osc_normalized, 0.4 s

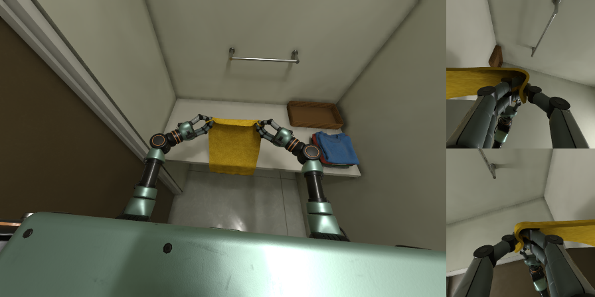R 595 -121 283, 64 77 -2, -18 12 -98, 0, tips 0 -6 145, 12 3 147, -12 5 147. L 595 111 283, 64 -77 -2, 18 12 98, 0, tips 0 10 146, 12 -5 147, -12 -3 145. Base. Head 5 57. Camera 123 6 790, 54 5 -84, 9 -100 0

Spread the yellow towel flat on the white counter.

[0.176, 0.001, -0.171, -0.041, 0.062, -0.001, 1.00, 0.000, 0.000, 0.000, 0.000, 0.000, 0.000, 0.000, 0.000, 0.000, 0.173, -0.001, -0.169, 0.038, 0.062, 0.002, 1.00, 0.000, 0.000, 0.000, 0.000, 0.000, 0.000, 0.000, 0.000, 0.000, 0.000, 0.000, 0.000, 0.000, 0.000]
